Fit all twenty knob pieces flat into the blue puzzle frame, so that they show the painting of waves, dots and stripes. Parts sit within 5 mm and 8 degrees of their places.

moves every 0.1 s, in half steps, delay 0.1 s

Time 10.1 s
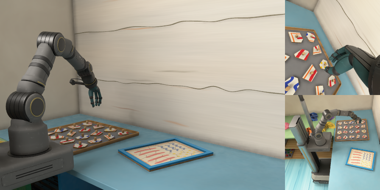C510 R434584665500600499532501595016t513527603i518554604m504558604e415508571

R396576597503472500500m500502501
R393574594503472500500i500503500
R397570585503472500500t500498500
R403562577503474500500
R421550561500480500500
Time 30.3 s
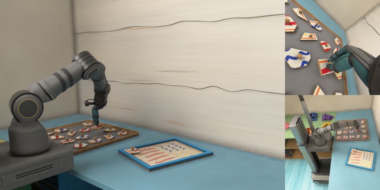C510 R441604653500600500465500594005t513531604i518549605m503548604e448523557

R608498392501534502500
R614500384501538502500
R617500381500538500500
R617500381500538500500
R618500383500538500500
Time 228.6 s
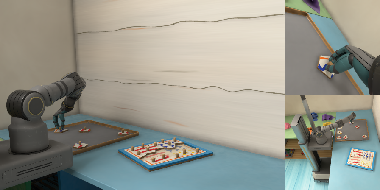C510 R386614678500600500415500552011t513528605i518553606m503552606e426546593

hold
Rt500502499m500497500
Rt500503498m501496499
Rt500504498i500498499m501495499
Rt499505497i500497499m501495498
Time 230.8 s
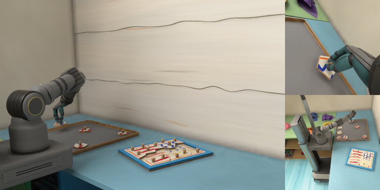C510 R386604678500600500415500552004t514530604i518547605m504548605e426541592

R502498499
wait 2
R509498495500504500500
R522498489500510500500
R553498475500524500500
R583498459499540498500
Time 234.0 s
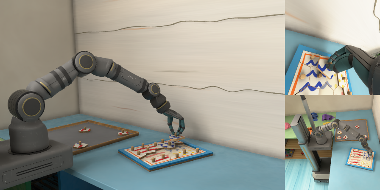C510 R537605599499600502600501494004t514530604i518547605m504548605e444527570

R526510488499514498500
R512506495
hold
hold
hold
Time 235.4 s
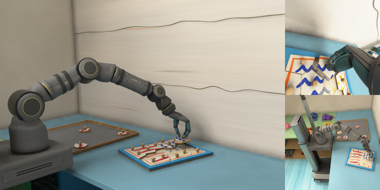C510 R540607598500600501599500488004t514530604i518547605m504548605e446531571

R502526499
R500526500
R500522500
R500518500
R501512504
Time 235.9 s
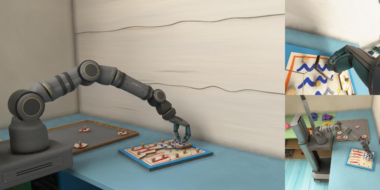C510 R540612598500600502599500488004t514530604i518547605m504548605e447533571

R499506508
R499504508
R498504507
R500506503
R500506503
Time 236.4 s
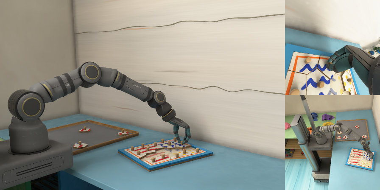C510 R540613599500600502599500488004t514530604i518547605m504548605e447535572

R500504500
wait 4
Rt497487499i500507500m500507499
Rt498488499i499507500m501507499
Rt499487499i498507500m501507499
Rt499491500i499507499m500509500
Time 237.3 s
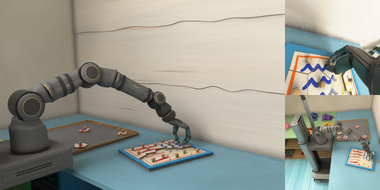C510 R540614599500600502599500488015t512523604i518551605m504552604e447535572

Rt499498501i500508500m499507501
Rt499501501i501506501
Ri501503501m499501502
Rt500502500m500500501
hold
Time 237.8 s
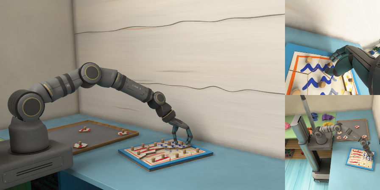C510 R540614599500600502599500488029t511519604i518560605m504560605e447535572

hold
R500484500t502503500i500498500m500499500
R500470500t502507499i500495499m500497499
R498458501t502502500i500498500m500499500
R491458505500498500500t501499500i500501500
R475468520500492500500i500502500
R451480538500486500500i500501500
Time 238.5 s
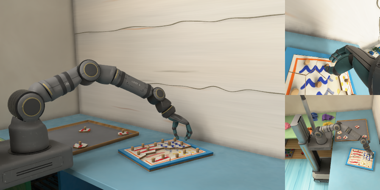C510 R539608600500600502599500488024t513521604i518558605m504559605e445530572

R424490562500478500500
R401496579497472500500
R388498588497468500500e442454522
R381500591498466501500
R381500591500466500500
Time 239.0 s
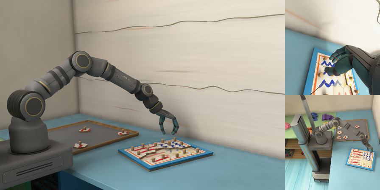C510 R522606615500600501600500506026t513520604i518559605m504559605e434521576

R379500593500466500500
R379500593498466501500
R380498594498466501500
R382500593498466501500
R384500592500466500500
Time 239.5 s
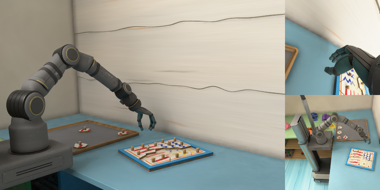C510 R499606633500600501596500529026t513520604i518559605m504559605e424517580

R388502585500468500500
R399506578500470500500
R418510564500476500500
R439516548500482500500
R460514530500488500500
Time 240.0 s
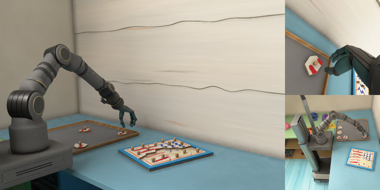C510 R475607652500600500586500551026t513520604i518559605m504559605e413517585

R478510517
hold
hold
hold
hold
hold
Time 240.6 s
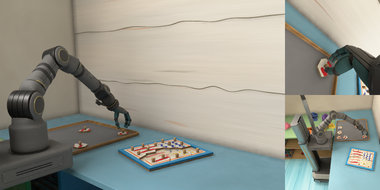C510 R471609656500600500584500554026t513520604i518559605m504559605e412518586

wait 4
R503498497
hold
hold
hold
R502510499
R502518499
R500526500
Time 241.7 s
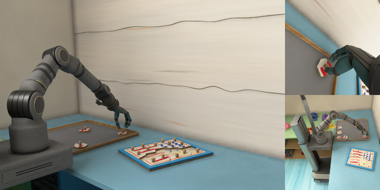C510 R471610655500600500584500554026t513520604i518559605m504559605e413519587

R500524500
R500516500
hold
hold
hold
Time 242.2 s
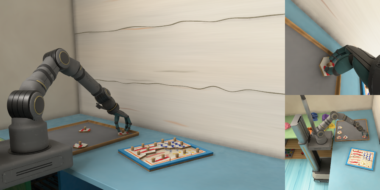C510 R471614656500600500584500554026t513520604i518559605m504559605e413521588

Rt500505500i500494500m500494500
Rt501511501m500492501
Rt501510500i500493500m500492500
Ri500493500m500493499
hold
Rt500501500
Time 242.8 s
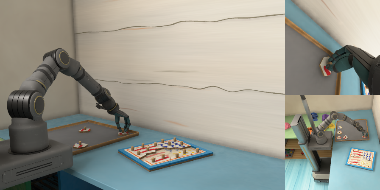C510 R471614656500600500584500554009t514529605i518551605m504551606e413521588

Rt499502500m500497500
Rt499503500i500498500m500496500
Rt499504499m500495499
Rt499505499i500497499m500495498
Rt498506498m500495497
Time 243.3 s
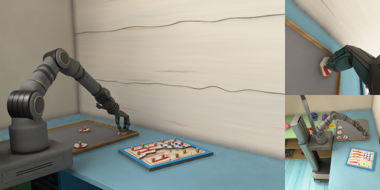C510 R471613656500600500584500554005t514530605i518548606m503548606e413521588

Rt498507498
hold
R502500499
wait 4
R502494499
R502486499
R502472499
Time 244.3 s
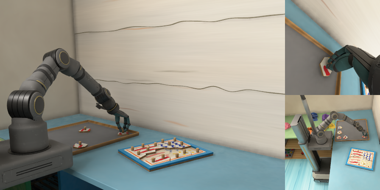C510 R471613656500600500584500554004t513530605i518547605m503548605e413521588

R500458500
R500454500
R502458499
R502470499
hold
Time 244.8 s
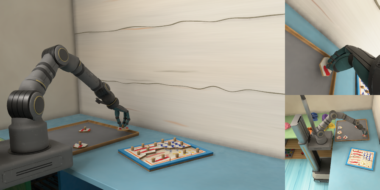C510 R471605656500600500584500554004t513530605i518547605m503548605e412516584

hold
hold
hold
R506498492500502500500
R513498481500508500500
R531500454500518500500
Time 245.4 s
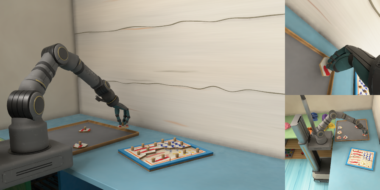C510 R472604655500600500584500554004t513530605i518547605m503548605e412516584

R552500425501530502500
R569500397500540500500
R582500378500548500500
R587498368500552500500
R590498366500554500500
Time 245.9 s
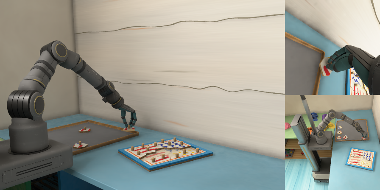C510 R484604636500600501595500531004t513530605i518547605m503548605e412512581

R590498366500556500500
R590500366500556500500
R591500364500554500500
R591500364499554498500
R590500366499554498500
